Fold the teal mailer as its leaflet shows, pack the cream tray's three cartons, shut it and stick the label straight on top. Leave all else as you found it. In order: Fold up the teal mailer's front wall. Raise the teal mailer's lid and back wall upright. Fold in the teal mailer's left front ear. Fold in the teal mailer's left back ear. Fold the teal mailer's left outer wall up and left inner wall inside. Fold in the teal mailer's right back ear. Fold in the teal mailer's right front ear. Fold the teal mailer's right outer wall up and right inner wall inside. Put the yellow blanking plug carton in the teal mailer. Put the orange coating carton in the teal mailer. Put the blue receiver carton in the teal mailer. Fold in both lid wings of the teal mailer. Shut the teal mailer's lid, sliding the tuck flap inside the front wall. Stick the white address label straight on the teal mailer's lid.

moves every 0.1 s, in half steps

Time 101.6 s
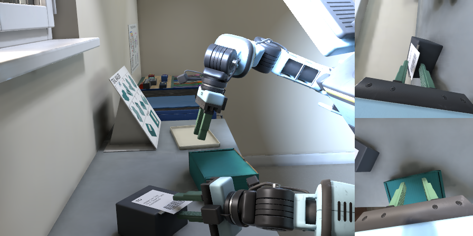C513 R514580523471595495485500599042e570532592 L499597452420521556517598488030e619585409

hold
hold
L500502500500500500470
hold
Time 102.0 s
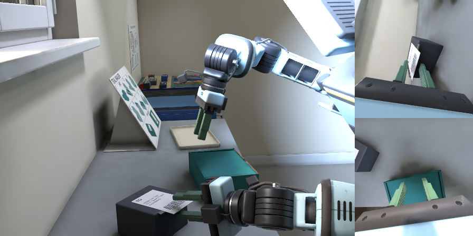C513 R514579523471595495485500599042e570532592 L499597451419521555517598488027e619585409

hold
hold
hold
hold
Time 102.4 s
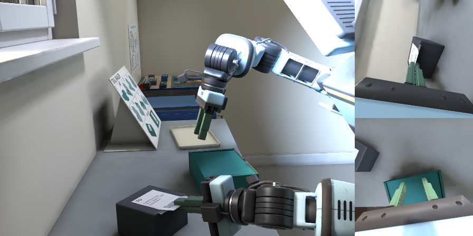C513 R514579523471595495485501599042e570532592 L499596452419520555516598488000e619585409

L500508500501500497500
hold
hold
R498500504502500499500 L500486500
